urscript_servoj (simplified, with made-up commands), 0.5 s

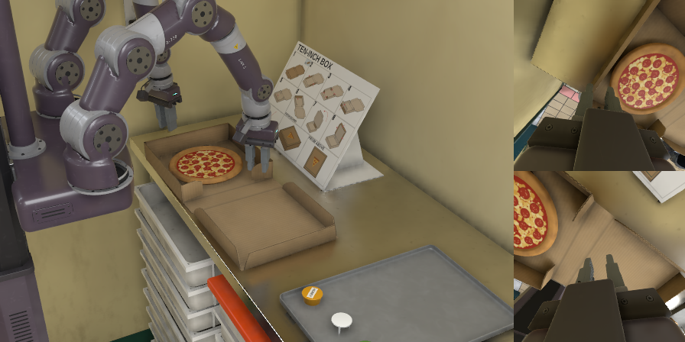R joints -15 33 24 91 9 28 -41, 474 -62 992, 6 9 -99, 74 -67 -1, 26. L joints 15 31 6 135 -10 3 21, 350 271 988, 8 3 -100, 44 -90 1, 25. Torso joints 810. Base. Camera -143 -1357 1788, 37 79 -49, 90 -43 0
right: servoj([-0.2598, 0.5675, 0.4223, 1.5879, 0.1546, 0.4809, -0.7091])
right: rq_move(184)
left: servoj([0.2693, 0.5426, 0.1075, 2.3487, -0.1785, 0.0518, 0.3645])
left: rq_move(188)
set_torso([0.810])
set_base([0.000, 0.000, 0.0000])

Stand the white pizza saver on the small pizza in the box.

right: servoj([0.1008, 0.4834, 0.4808, 1.6806, 0.0909, 0.4734, -1.2592])
right: rq_move(116)
left: servoj([0.3738, 0.6266, 0.0175, 2.2469, 0.0145, 0.2399, -0.2493])
left: rq_move(166)
set_base([0.000, 0.000, -0.0001])
